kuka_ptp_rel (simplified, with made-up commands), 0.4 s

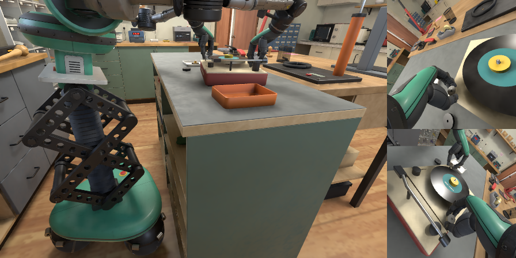R joints 95 41 -82 48 120 -86 -80, 614 -277 930, -1 0 -100, 6 100 -1, 15, tips 18 33 124, 25 61 125, 5 66 126, -10 43 56, -22 41 51. L joints 90 13 -79 93 44 -105 94, 537 -25 936, 0 1 -100, -92 -40 0, 17, tips 15 -30 123, 23 -60 125, 6 -64 125, -10 -43 55, -22 -42 50. Torso joints 213. Base. Camera 18 -861 1057, 42 78 -47, 88 -47 1

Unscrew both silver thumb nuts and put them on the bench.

R: GRIP(0.2)
R: SET_thumb({thumb_x -1.0, thumb_y 0.1, thumb_z 0.0})
R: SET_middle({middle_x 0.0, middle_y -0.7, middle_z -1.0})
L: GRIP(1.8)
